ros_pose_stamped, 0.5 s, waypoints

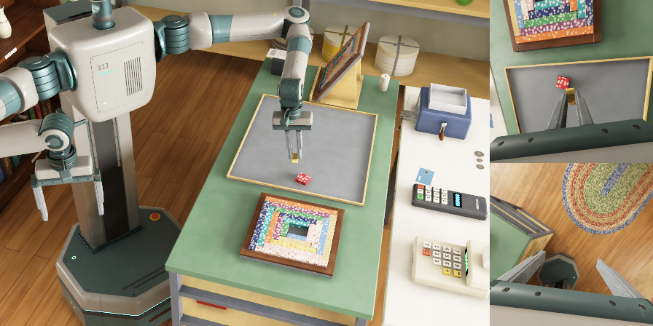R 491 -361 271, -1 0 -100, -47 -88 0, 128. L 520 425 99, 13 10 -99, -76 -64 -16, 18. Base. Camera 1557 -725 1341, -57 51 -64, 64 77 4
right_pose: {position: {x: 0.4913, y: -0.3605, z: 0.2709}, orientation: {x: 0.971, y: -0.240, z: -0.002, w: 0.002}}
right_gripper: {position: 0.1280}
left_pose: {position: {x: 0.5197, y: 0.4250, z: 0.0987}, orientation: {x: -0.904, y: 0.421, z: -0.038, w: 0.071}}
left_gripper: {position: 0.0185}
base: {forward: 0.0000, left: 0.0000, turn_left: 0.000}

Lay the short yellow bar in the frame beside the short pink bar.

right_pose: {position: {x: 0.4914, y: -0.3610, z: 0.2708}, orientation: {x: 0.971, y: -0.240, z: -0.003, w: 0.001}}
left_pose: {position: {x: 0.6994, y: 0.2952, z: 0.0929}, orientation: {x: -0.884, y: 0.445, z: -0.066, w: 0.126}}
left_gripper: {position: 0.0005}
